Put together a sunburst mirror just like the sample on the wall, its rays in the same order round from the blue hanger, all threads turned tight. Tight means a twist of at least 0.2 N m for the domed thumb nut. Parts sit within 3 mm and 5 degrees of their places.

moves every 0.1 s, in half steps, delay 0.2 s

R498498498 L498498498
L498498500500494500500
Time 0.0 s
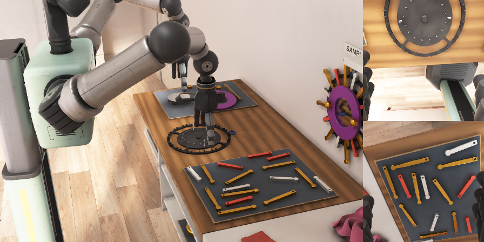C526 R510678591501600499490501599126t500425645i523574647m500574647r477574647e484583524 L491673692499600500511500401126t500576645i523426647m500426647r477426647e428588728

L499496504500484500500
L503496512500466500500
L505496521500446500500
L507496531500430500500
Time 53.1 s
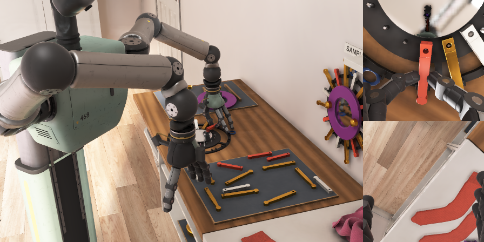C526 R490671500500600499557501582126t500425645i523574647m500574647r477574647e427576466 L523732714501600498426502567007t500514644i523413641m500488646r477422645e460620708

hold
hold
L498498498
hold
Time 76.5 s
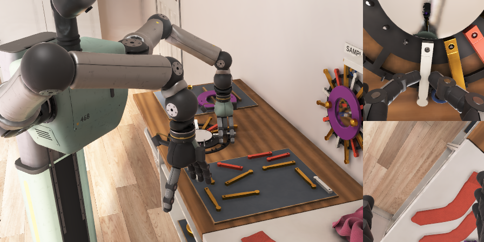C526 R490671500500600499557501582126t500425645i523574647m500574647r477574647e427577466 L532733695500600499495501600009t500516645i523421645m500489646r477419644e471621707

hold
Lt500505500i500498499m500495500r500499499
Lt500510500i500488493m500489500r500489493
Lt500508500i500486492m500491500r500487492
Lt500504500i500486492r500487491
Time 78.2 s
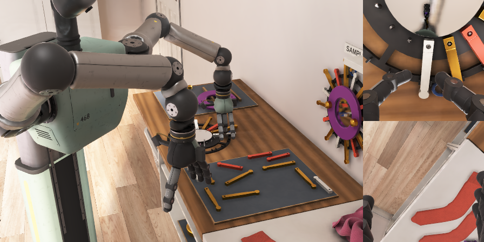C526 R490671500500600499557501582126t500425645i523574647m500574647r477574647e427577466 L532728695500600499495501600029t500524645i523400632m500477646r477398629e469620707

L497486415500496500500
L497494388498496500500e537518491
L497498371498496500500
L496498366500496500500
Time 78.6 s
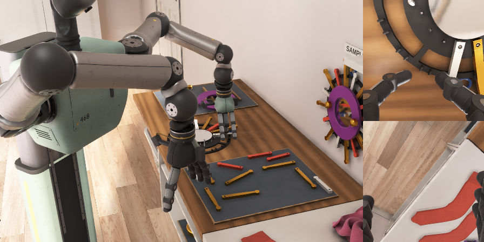C526 R490671500500600499557501582126t500425645i523574647m500574647r477574647e427577466 L532723680500600499493501600029t500524645i523401632m500477646r477398629e470619707

L493498364500496500500
L496498367498496500500
L496498366498496500500
L496498367500494500500
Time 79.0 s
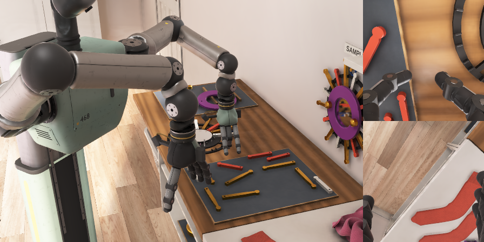C526 R490671500500600499557501582126t500425645i523574647m500574647r477574647e427577466 L532723650501600499490502599029t500524645i523401632m500477646r477398629e484622702

L495498362
L496498366500496500500
L493498364498496500500e602510399
L495500370498496500500e590506391
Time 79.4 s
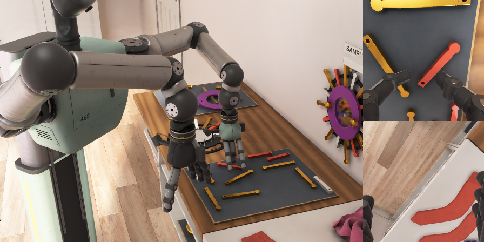C526 R490671500500600499557501582126t500425645i523574647m500574647r477574647e427577466 L532723621501600499487502599029t500524645i523401632m500477646r477398629e506626689

L498506384500496500500
L495522405500496500500
L496528427498496500500
L497524453
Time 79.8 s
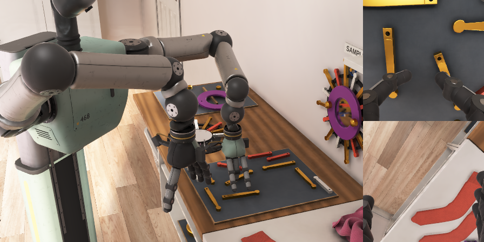C526 R490671499500600499557501582126t500425645i523574647m500574647r477574647e427577466 L531725595501600499484501599029t500524645i523401632m500477646r477398629e525629666

L497514476
L496504491
hold
hold
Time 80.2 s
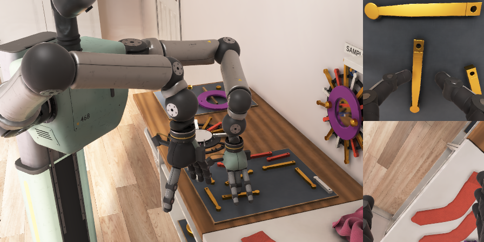C526 R490671500500600499557501582126t500425645i523574647m500574647r477574647e427576466 L531729586500600498482502598029t500524645i523401632m500477646r477398629e531632655

L500500492t500497500i500496497m500503500
L503502485t500497499i500497497m500505499r500501501
L503508487t500499500i500497497m500501500r500499500
L499514496t500499500m500501500
L498514500t500495499i500501501m500508498r500502502
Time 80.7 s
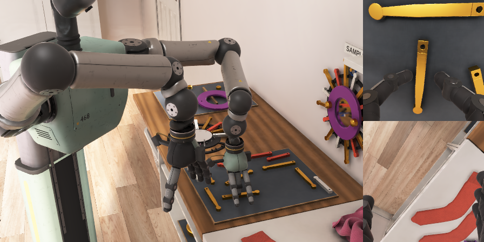C526 R490671500500600499557501582126t500425645i523574647m500574647r477574647e427576466 L532730584500600498482502598026t500523645i523399631m500479646r477398629e531632653

L498512500t500499500i500499499m500501500r500501501
Lt500497499i500500501m500504499
Lt500501501i500499499m500496501r500499499
Lm500497501
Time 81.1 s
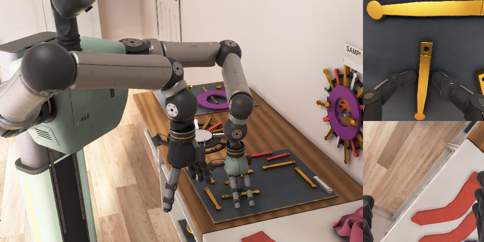C526 R490671500500600499557501582126t500425645i523574647m500574647r477574647e427576466 L532733584500600498482502598018t500520644i523398630m500484645r477398630e531634652

Lt500502501
Lt500500501m500500501
L498500500500502500500t500497500m500504500
Lt500496500m500505500
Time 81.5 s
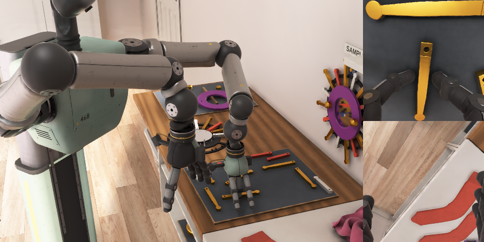C526 R490671500500600499557501582126t500425645i523574647m500574647r477574647e427577466 L532733583500600498482502598021t500520644i523400631m500481646r477397629e531634652

L498500498t500496500m500505500
Lt500496500m500505500
Lt500496500m500505500
L500500498t500496500m500505500
